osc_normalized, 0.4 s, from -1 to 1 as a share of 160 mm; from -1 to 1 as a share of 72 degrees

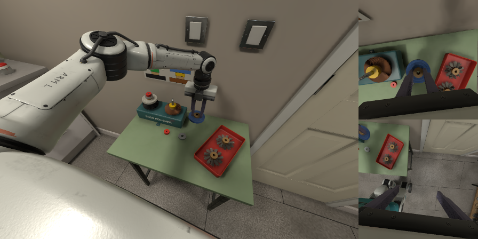R 320 -312 373, 0 0 -100, 0 -100 0, 128. L 579 109 112, 1 0 -100, 6 -100 0, 32. Base. Head 22 48. Camera 143 30 546, 62 25 -74, 38 -93 0

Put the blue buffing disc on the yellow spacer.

[0.000, 0.000, 0.000, 0.000, 0.000, 0.000, -1.00, 0.041, 0.355, 0.416, 0.000, 0.000, 0.000, 1.00, 0.000, 0.000, 0.000, 0.000, 0.000]
